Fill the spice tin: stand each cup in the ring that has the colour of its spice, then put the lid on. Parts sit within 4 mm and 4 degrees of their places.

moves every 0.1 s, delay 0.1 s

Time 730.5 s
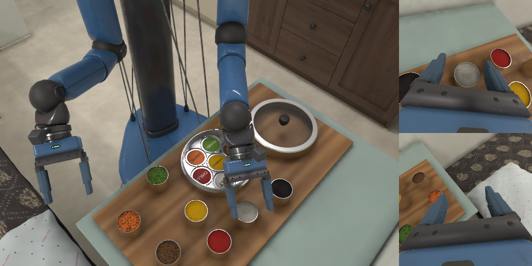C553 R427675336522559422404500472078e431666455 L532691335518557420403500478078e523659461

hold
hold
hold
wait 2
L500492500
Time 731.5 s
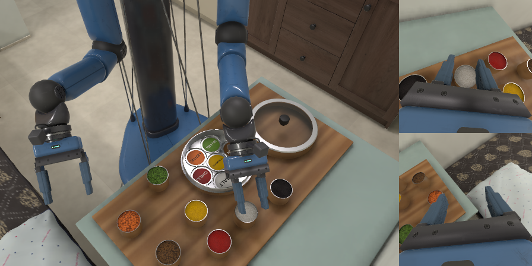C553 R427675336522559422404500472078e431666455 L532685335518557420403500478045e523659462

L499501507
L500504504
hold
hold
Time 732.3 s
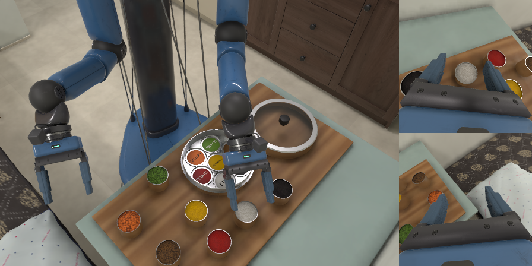C553 R427675336522559422404500472078e431666455 L531686337518557420403500478078e523659463

L501509496
L501505497500500500467
L500503499
L500502500
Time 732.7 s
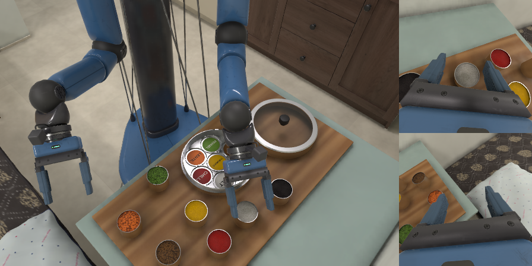C553 R427675336522559422404500472078e431666455 L532690334518557420403500478078e523659461

L500501500
hold
hold
hold
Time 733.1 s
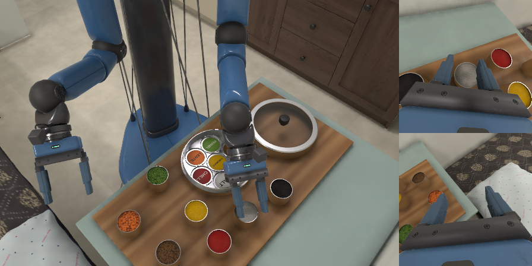C553 R427675336522559422404500472078e431666455 L532691334518557420403500478045e523659461

hold
hold
L500492500
L500484501500500500533
L499478504
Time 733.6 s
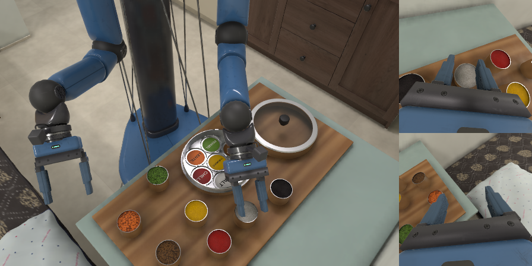C553 R427675336522559422404500472078e431666455 L532688334518557420403500478045e523659461

L498478508
L498489508
L499501507
L500504504
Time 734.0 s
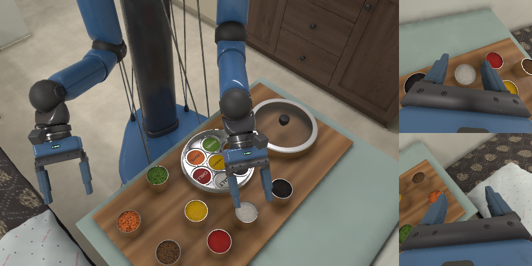C553 R427675336522559422404500472078e431666455 L531682337518558420403500478075e523659463

L500502501
hold
hold
L500506497
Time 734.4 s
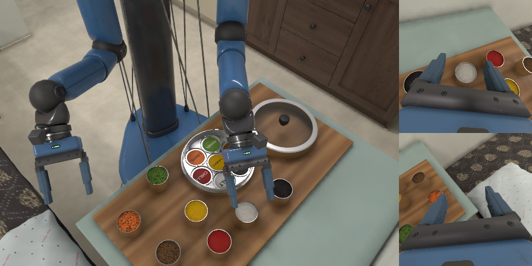C553 R427675336522559422404500472078e431666455 L531683338518557420403500478078e523660464

L501513494
L501514494
L501512495
L501509496
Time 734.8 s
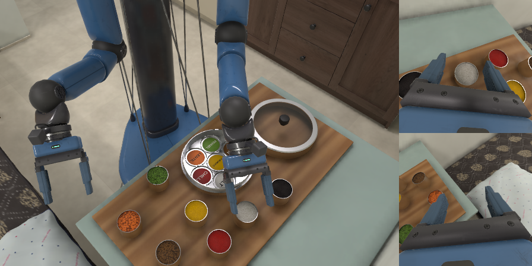C553 R427675336522559422404500472078e431666455 L532688336518558420403500478078e523659463

L501506497500500500467
L500503498
L500502499
hold
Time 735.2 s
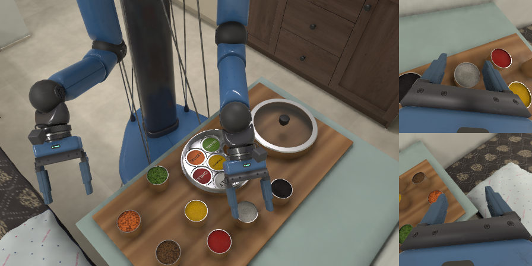C553 R427675336522559422404500472078e431666455 L532691334518558420403500478067e523659461

hold
hold
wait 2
L500492501
L500484501500500500533
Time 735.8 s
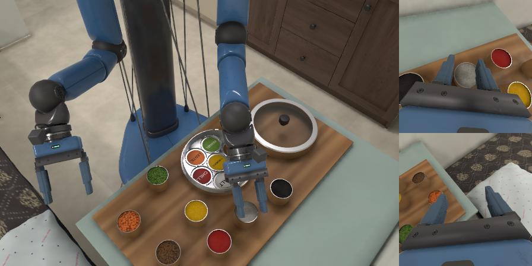C553 R427675336522559422404500472078e431666455 L532691334518558420403500478045e523659461

L499478504
L498478507
L498489508
L499501507
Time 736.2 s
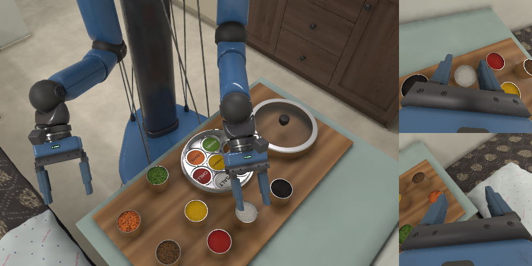C553 R427675336522559422404500472078e431666455 L531683336518558420403500478060e523659462

L500504504
hold
hold
L501507497
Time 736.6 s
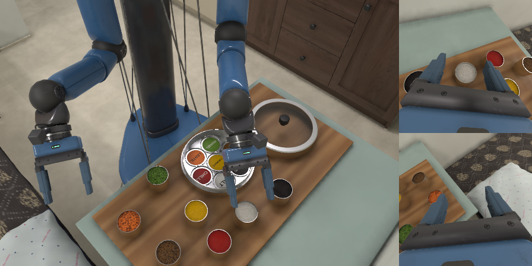C553 R427675336522559422404500472078e431666455 L531683338518558420403500478078e523660464

L501513494
L501514493
L501512494
L501509496
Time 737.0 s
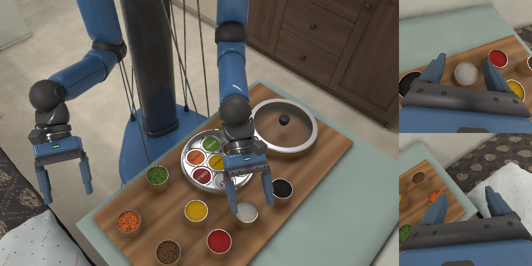C553 R427675336522559422404500472078e431666455 L532688336519558420403501478078e523659462

L501506498500500501467
L500503499
L500502499
hold
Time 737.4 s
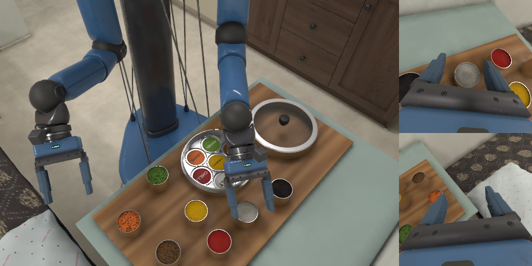C553 R427675336522559422404500472078e431666455 L532691334518558420403500478076e523659461

hold
hold
hold
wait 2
L500492500
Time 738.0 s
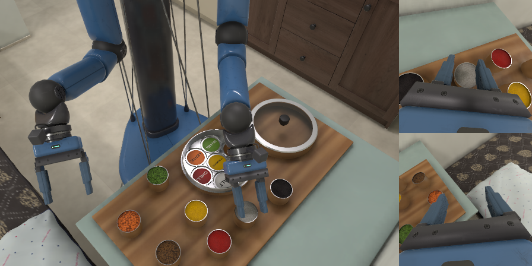C553 R427675336522559422404500472078e431666455 L532691334518558420403500478045e523659461

L499484501500500500533
L499478505
L499478508
L498489508
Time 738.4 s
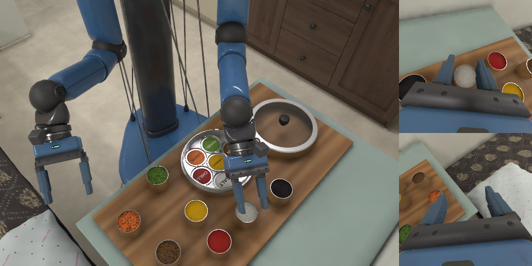C553 R427675336522559422404500472078e431666455 L532685335518558420403500478045e523659462

L498501506
L500504503
hold
hold
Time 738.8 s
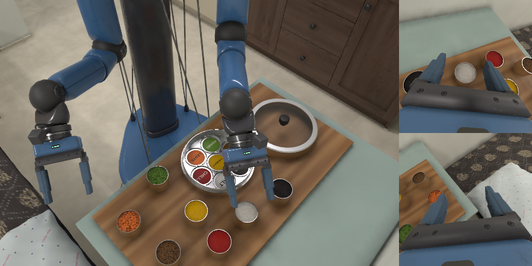C553 R427675336522559422404500472078e431666455 L531683338518558420403500478078e523660464

hold
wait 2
L500506498
L500513495
L501514494
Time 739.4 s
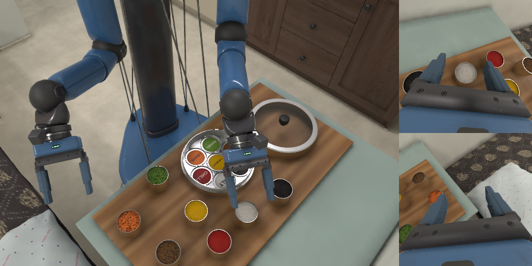C553 R427675336522559422404500472078e431666455 L531684337518558420403500478078e523660463

L501512494
L501509496
L500506498500500500467
L500503499
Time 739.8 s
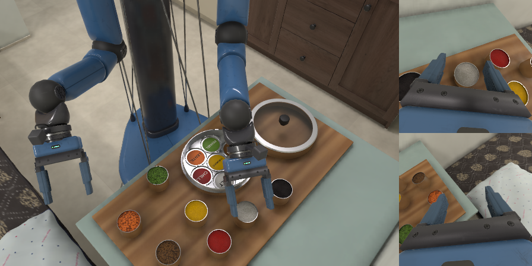C553 R427675336522559422404500472078e431666455 L532690335518558420403500478078e523659462

L500502499
hold
hold
hold
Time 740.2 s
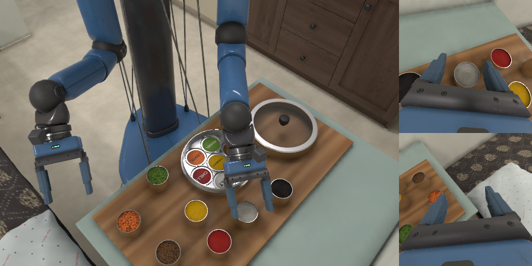C553 R427675336522559422404500472078e431666455 L532691334518558421403500478076e523659461

hold
hold
hold
L500492501
L500484501500500500533
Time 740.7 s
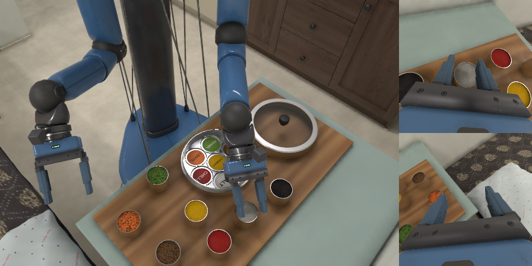C553 R427675336522559422404500472078e431666455 L532691334518558420403500478045e523659461

L499479504
L499478507
L499489508
L499501506
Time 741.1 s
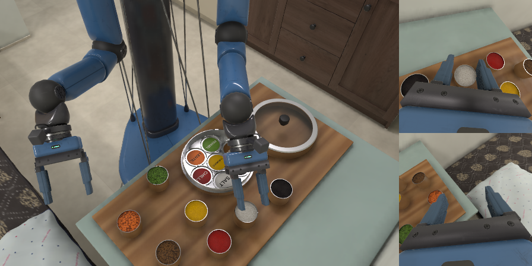C553 R427675336522559422404500472078e431666455 L532683336518558420403500478054e523659462

L499504503
hold
hold
hold
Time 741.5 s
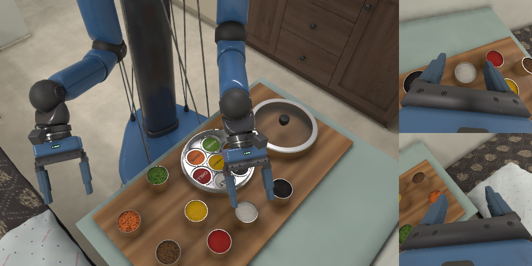C553 R427675336522559422404500472078e431666455 L531683338518558420403500478078e523660464

L501506498
L501513495
L501514493
L501512494
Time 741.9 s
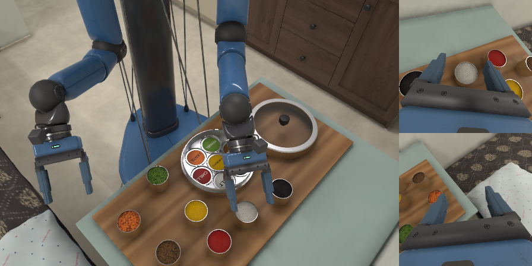C553 R427675336522559422404500472078e431666455 L531687336518558421403500478078e523659463

L501509496
L501506498500500500467
L501503499
L500502499
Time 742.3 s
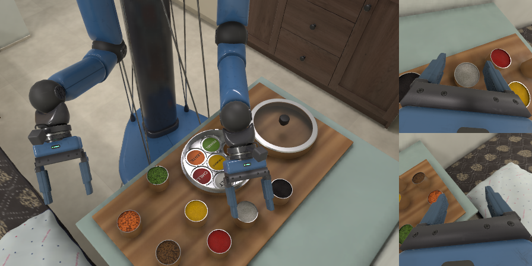C553 R427675336522559422404500472078e431666455 L532690335518558420403500478078e523659461

hold
hold
hold
hold
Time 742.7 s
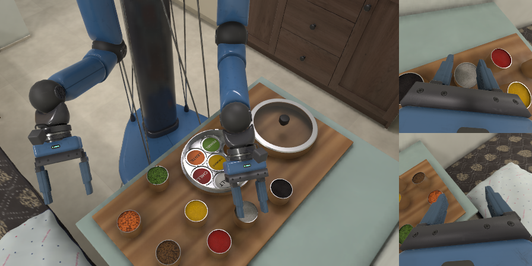C553 R427675336522559422404500472078e431666455 L532691334518558421403500478045e523659461

hold
hold
L500492501
L500484501500500500533
L499479504
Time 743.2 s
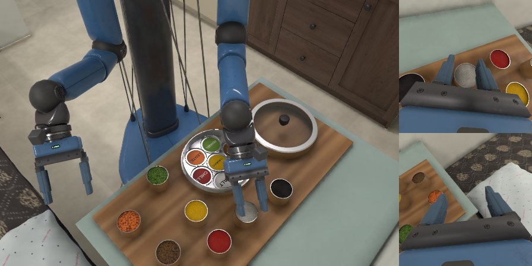C553 R427675336522559422404500472078e431666455 L532688335518558420403500478045e523659461

L498478507
L498489508
L499501507
L500504504
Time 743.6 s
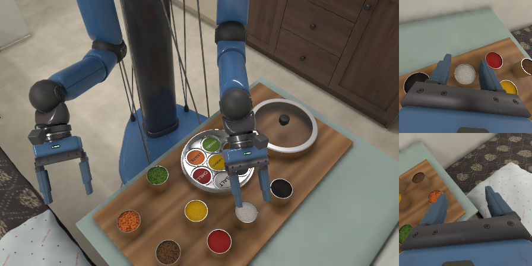C553 R427675336522559422404500472078e431666455 L531682337518558421403500478057e523659463

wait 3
L500500500
hold
hold
L501506497
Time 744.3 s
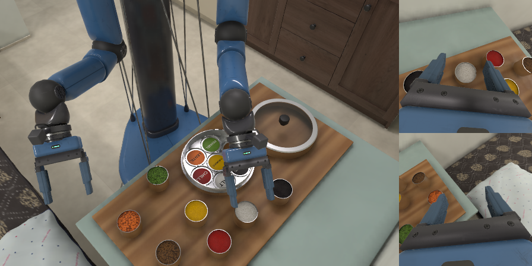C553 R427675336522559422404500472078e431666455 L531683338518558421403500478078e523660464

L501513494
L501514494
L501512495
L501509496
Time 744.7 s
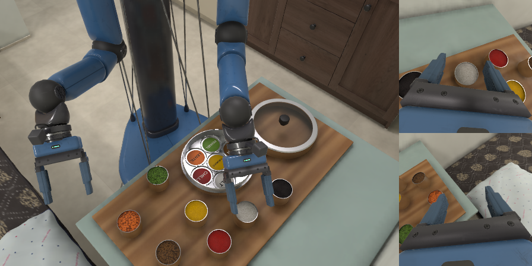C553 R427675336522559422404500472078e431666455 L532688336518558421403500478078e523659462

L500506497500500500467
L500503498
L500502499
hold
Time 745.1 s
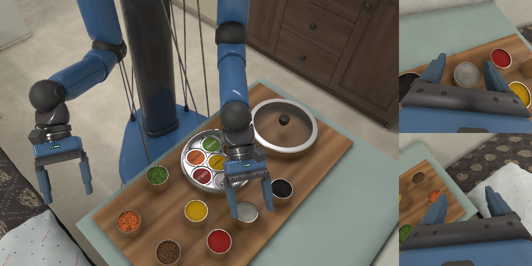C553 R427675336522559422404500472078e431666455 L532691334518558421403500478070e523659461

hold
hold
hold
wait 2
L500492501
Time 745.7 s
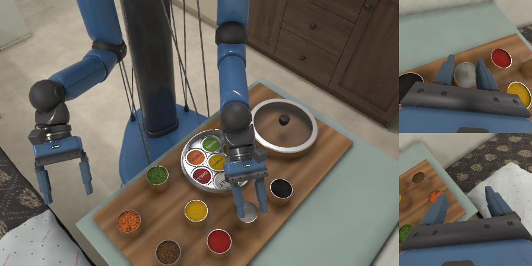C553 R427675336522559422404500472078e431666455 L532691334518558421403500478045e523659461

L500484501500500500533
L499479504
L498478507
L498489508
